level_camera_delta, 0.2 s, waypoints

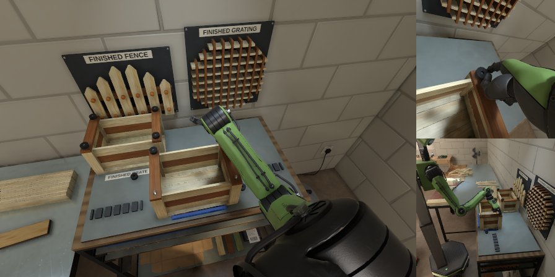R 54 585 494, -8 99 -11, 57 14 81, 0, tips 32 78 94, 31 116 119, 5 40 64, -10 38 59. Base. Head -35 47. Camera 1632, 0 73 68, 100 0 0

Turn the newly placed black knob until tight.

R494500485500496500500t500500500i496497501m500499500r500500501 B500500500
